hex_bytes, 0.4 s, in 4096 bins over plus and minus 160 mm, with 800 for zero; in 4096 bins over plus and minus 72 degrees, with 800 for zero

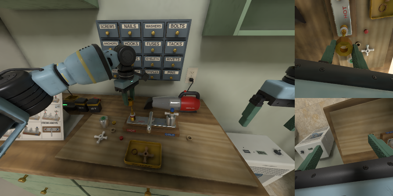R 340 210 196, 0 100 -1, -99 0 12, 110. L -89 270 401, -1 100 1, -49 0 -87, 37. Base. Head 7 32. Camera 455, 0 54 84, 100 0 0

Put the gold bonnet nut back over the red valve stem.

8008008008008008000008767E893F7F6805767C02800800800800800
